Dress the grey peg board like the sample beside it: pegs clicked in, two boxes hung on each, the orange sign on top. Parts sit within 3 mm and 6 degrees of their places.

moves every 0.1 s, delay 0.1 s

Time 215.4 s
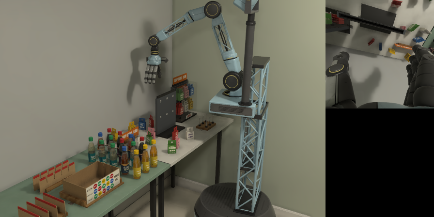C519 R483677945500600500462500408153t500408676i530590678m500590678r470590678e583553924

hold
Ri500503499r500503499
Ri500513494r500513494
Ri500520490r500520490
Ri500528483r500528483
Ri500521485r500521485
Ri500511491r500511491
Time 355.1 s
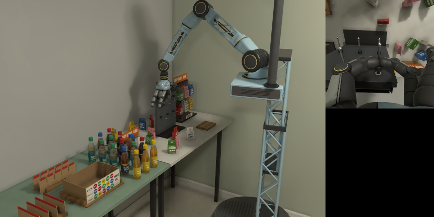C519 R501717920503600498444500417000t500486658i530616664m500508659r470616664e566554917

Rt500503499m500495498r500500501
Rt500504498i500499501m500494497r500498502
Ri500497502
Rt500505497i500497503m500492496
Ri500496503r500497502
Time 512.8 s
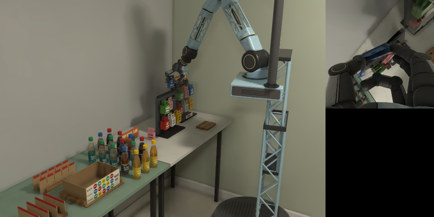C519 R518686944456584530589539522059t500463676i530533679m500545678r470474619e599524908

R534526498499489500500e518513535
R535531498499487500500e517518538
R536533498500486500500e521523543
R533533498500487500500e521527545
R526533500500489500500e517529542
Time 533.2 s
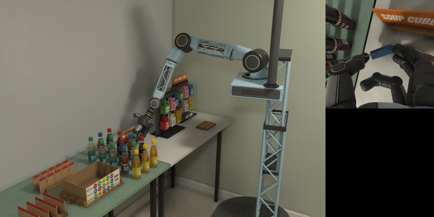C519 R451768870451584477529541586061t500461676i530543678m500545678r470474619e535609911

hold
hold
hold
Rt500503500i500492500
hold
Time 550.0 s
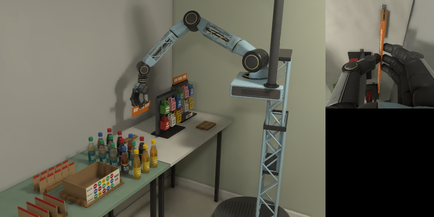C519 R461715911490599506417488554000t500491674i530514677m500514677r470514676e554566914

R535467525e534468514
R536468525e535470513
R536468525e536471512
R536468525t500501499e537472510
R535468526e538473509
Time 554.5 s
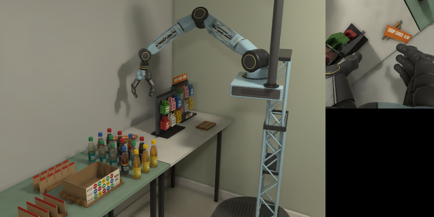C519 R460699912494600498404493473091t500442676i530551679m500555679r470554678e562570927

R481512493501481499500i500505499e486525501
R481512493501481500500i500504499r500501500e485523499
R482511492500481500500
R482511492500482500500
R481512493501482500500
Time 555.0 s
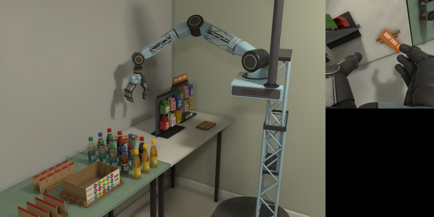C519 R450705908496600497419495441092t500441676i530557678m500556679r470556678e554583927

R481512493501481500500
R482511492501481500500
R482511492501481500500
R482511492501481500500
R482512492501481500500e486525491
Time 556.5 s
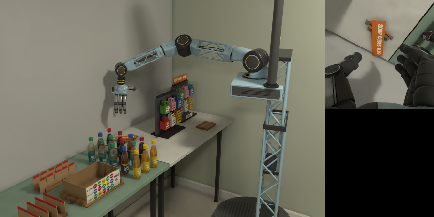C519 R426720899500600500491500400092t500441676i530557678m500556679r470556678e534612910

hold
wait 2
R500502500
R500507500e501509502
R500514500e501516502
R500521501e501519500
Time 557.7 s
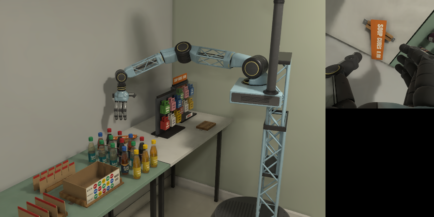C519 R426734899500600500491500400092t500441676i530557678m500556679r470556678e534628910

R501521500e501521501
R501522500e501522501
R500523500e500523500
R500520500e500520500
R500516500e500517500
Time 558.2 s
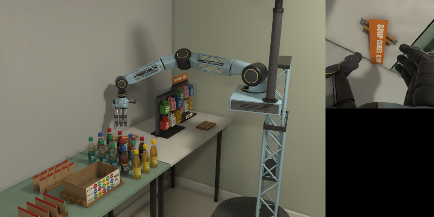C519 R426746899500600500491500400092t500441676i530557678m500556679r470556678e534639910

R500511500e501514500
R500505500
hold
hold
hold
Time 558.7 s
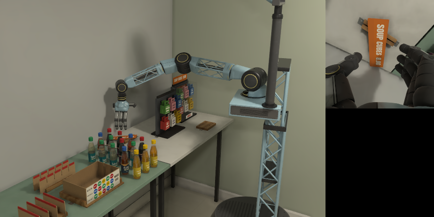C519 R426749899500600500491500400092t500441676i530557678m500556679r470556678e535643910

hold
R496506501
R491512503
R484522505499500500500
R479529507
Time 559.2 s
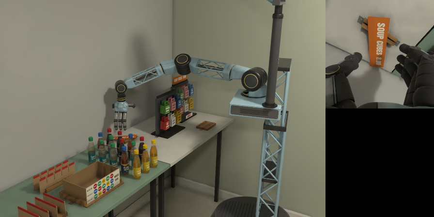C519 R423753900500600500491500400092t500441676i530557678m500556679r470556678e532649906

R480532507499501501500
R484531505
R491526504
R496522501
R499516501
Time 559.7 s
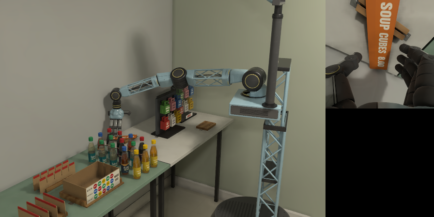C519 R416768903500600498490498401092t500441676i530557678m500556679r470556678e526669892

R500511500
hold
R500501499
R500500500
hold
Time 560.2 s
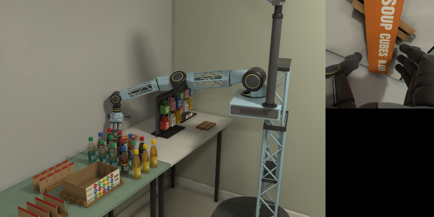C519 R416772903500600498490498401092t500441676i530557678m500556679r470556678e526671891

hold
R500502500
R500504500
R500505499
R500505500
R500504500
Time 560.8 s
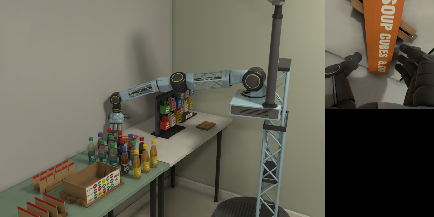C519 R415773903500600498490498401092t500441676i530557678m500556679r470556678e526673890

R500505500
R500504500
R500504500
R500504500
R500500500
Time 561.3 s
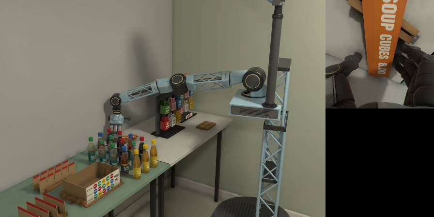C519 R415775903500600499490499401092t500442676i530557678m500556679r470556678e526675888

hold
hold
hold
hold
hold
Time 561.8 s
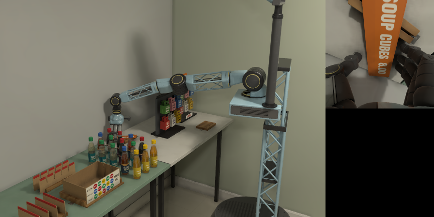C519 R415775903500600499490498401092t500441676i530557678m500556679r470556678e526675888

R500499500
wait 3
Rt500513500i500492500m500492500r500492500
hold
Rt500512500i500492500m500492500r500492500
Rt500511500i500493500m500492500r500493500
Rt500510500i500493500m500492500r500493500
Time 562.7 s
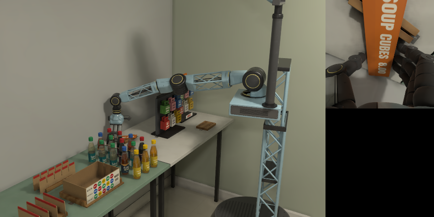C519 R415775903500600498490498401073t500453676i530549678m500549679r470548678e526675888

Rt500511499i500494500m500493499r500494500
Rt500512498i500494500m500492499r500494500
Rt500513498i500494500r500494500
hold
R501500500499500500500
hold
R500500500r500494499
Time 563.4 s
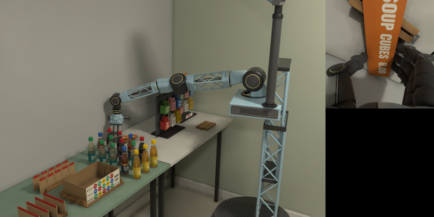C519 R415775903500600498490498401065t500457676i530545678m500545678r470545678e526674889

hold
hold
R501499500
R501497500
R500494500
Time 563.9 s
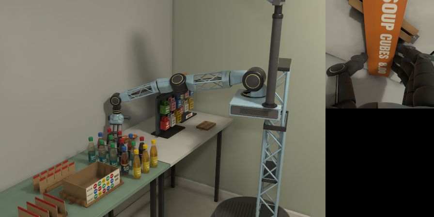C519 R416775903500600498490498401064t500458676i530545678m500545678r470544678e526674889

R501492499
R503490499t500499500
R505486499t500493501i500498500m500496499r500498500
R506482497t500490501i500497500m500495499r500497500
R507482496t500495501
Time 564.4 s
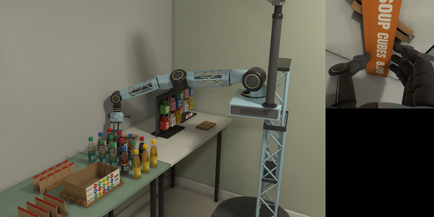C519 R417769902499600498490498401053t500461676i530540678m500538677r470539678e528664897

R505486497t500500501
R503492498t500503500
R501497499
hold
R500500500
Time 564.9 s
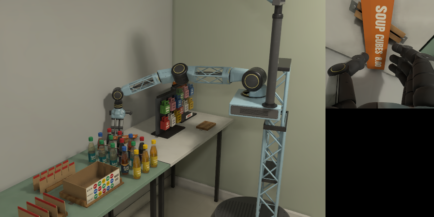C519 R418764901499600498490498401053t500460676i530538678m500536677r470537678e529659900

R502501502501500500500
R503501505502500500500
R506500510503500500500
R508501514504500499500
R510502517505501499500
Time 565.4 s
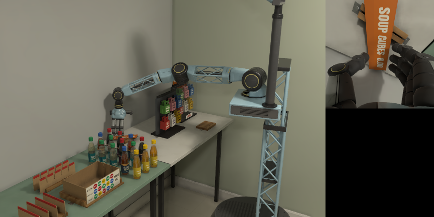C519 R420765903500600500490500401052t500460676i530538678m500536677r470537678e529658901

R511504517506501499500
R509504515506500500500
R507504511504500500500
R504505507502500499500
R502505503
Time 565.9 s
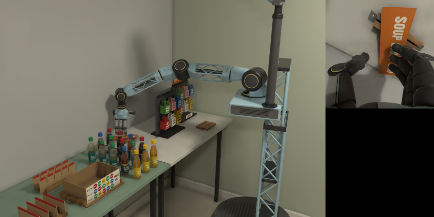C519 R425766911500600510489510401052t500460676i530538678m500536677r470537678e531653905

hold
hold
R500500500
hold
hold
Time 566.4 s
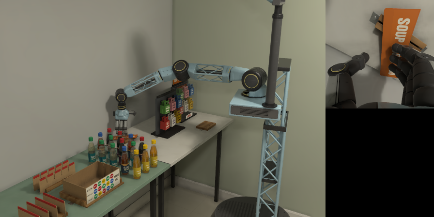C519 R425768912501599510489510401052t500460676i530538678m500536677r470537678e531655905

hold
R500500500
R500501500
R500502500
R500502501
R500502501
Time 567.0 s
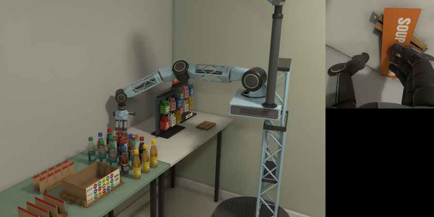C519 R425769912501599510489510401052t500460676i530538678m500536677r470537678e531655904

R502502499
R505501497
R508501495
R510502494
R513502493i500501500
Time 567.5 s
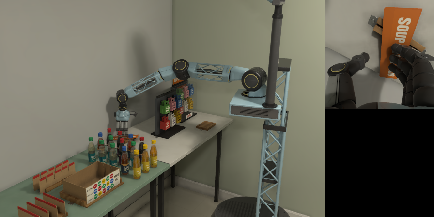C519 R428769910501599510489510401052t500460676i530536678m500536677r470537678e532652906

R514502492
R515502491r500499500
R515502491r500498500
R514502492
R512502493i500501501
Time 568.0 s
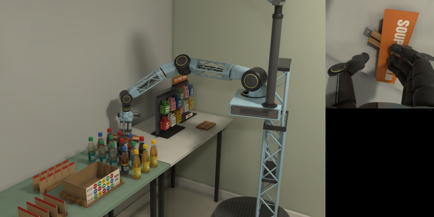C519 R435769906501599510489510401052t500460676i530535677m500536677r470534677e534644911

R509502494r500502500
R507502496m500499500
hold
hold
hold
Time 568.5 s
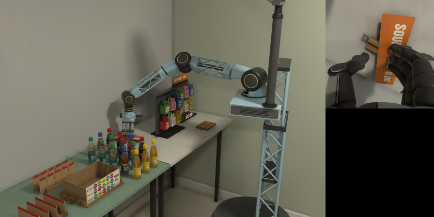C519 R438769904501600510489510401051t500460676i530535678m500535677r470536677e535642912

R502502499
R504502497
R507502495
R511502493
R514502492
R517502491501500500500
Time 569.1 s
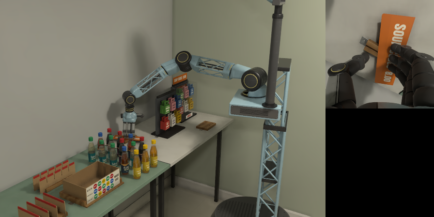C519 R441769902501600510489510401051t500460676i530534678m500535677r470535677e536638913

R518503489
R519503489
R519503489i500499500
R519503489
R518502489
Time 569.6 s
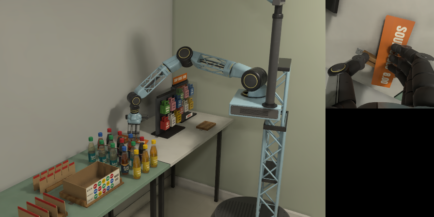C519 R450770896500599511489510401051t500460676i530535678m500535677r470535677e538630913

R498500501500500500500
R491499506
hold
Rr500500501
Rr500499500
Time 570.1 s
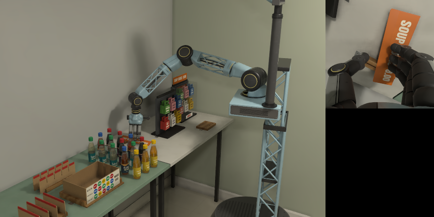C519 R450770896500599510489510401051t500460676i530535678m500535677r470536677e538630913

Rr500498500
R500501500
R500502500
R501502500
R503502499
R506502497
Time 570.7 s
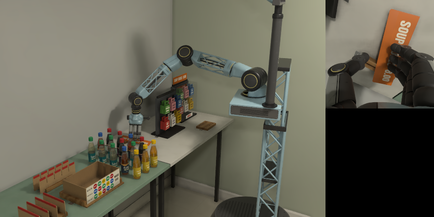C519 R451770895500599510489510401051t500460676i530535678m500535677r470534677e538630913

R509502495
R511502493
R513502492
R514502491
R514502491
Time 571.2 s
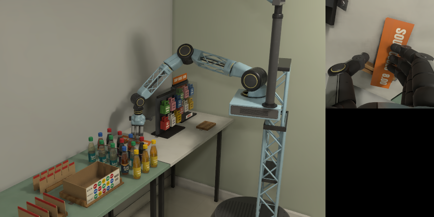C519 R456771892500599511489510401051t500460676i530535678m500535677r470533677e539626913

R514502491
R514502492
R514502492
R514502492
R512502492
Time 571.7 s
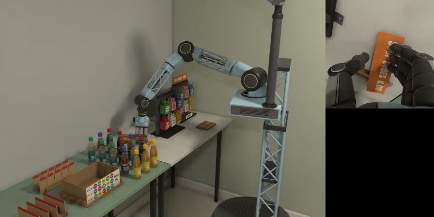C519 R463772887500599511489510401051t500460676i530535678m500535677r470533677e540622911

R510501493
R508501495
R506501496
R504503498
R502504499
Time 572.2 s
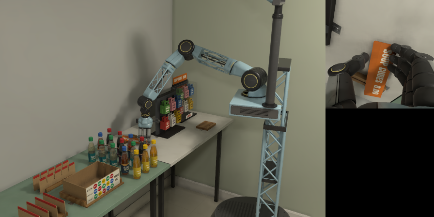C519 R468772884500599511489510401051t500460676i530535678m500535677r470533677e540620910

R501504500
R500504500
hold
R501502501
Rr500502501
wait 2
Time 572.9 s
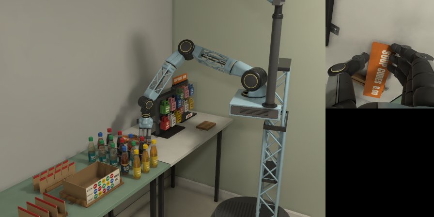C519 R468773884499599510489510401051t500460676i530535678m500535677r470532676e540620911

R500499500r500501500
R499497501
R495494501500501500500
R491490502499502501500
R485489504499503502500
R480490505499505503500
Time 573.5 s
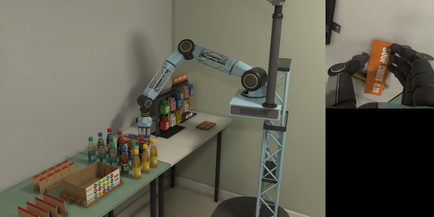C519 R465770885499600509487509401051t500460676i530535678m500535677r470533676e540619911

R477493505498505504500
R478496505498505504500
R480499506498505503500
R481502504498504503500
R482503504498504503500e498513504
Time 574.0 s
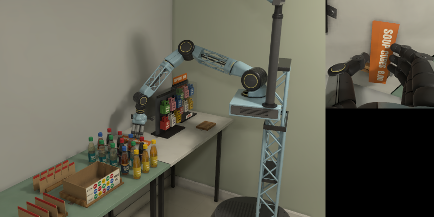C519 R454767887494600506478505403051t500460676i530535678m500535677r470533676e539622911

R484503504499503503500
R488503504499503503500
R492501501
R496500501
hold
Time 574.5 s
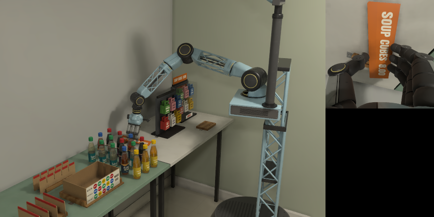C519 R447769889491599505473502404051t500460676i530535678m500535677r470533676e539626912

hold
hold
Rt500493501i500505501m500505501r500505501
Rt500492501
Rt500492501i500505501m500505501r500505501
Rt500493500i500505501m500505501r500505501
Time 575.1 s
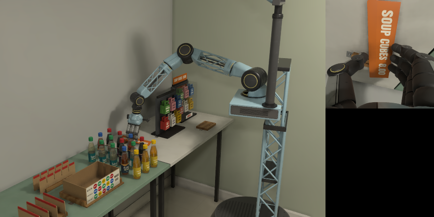C519 R447769889490599505473502404061t500455677i530538679m500539678r470537677e539626912

Rt500494500i500505500m500505501r500505501
Rt500495499i500504500m500505500r500505501
Rt500495499i500504500m500505500r500505501
Rt500495499i500504500m500505500r500505500
Rt500495499i500504500m500505500r500505500
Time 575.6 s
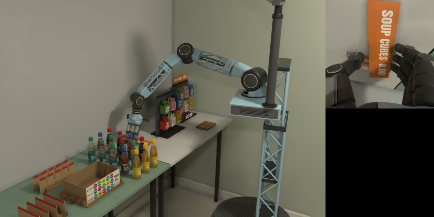C519 R447769889490599505473502404075t500447676i530544679m500546679r470544678e539626912

Ri500503500m500505500r500505500
Ri500503500m500504500r500505500
Rt500499500i500503499m500504500r500505500
Ri500503499m500504499r500505500
R500502500i500503499r500504500
